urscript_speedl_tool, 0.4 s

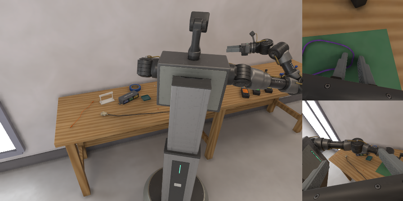R 502 447 1224, -92 19 33, 37 18 91, 110. L 319 986 1613, 2 84 55, 100 0 -3, 23. Base. Camera 1007, 0 57 82, 100 0 0

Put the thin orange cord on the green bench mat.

speedl(in_tool([0.000, 0.000, 0.000, 0.00, 0.00, 0.00]), a=5) # right
rq_move(0) # right
speedl(in_tool([0.015, -0.001, -0.037, 0.00, 0.00, 0.00]), a=5) # left
rq_move(196) # left
set_base([0.000, 0.000, 0.000])
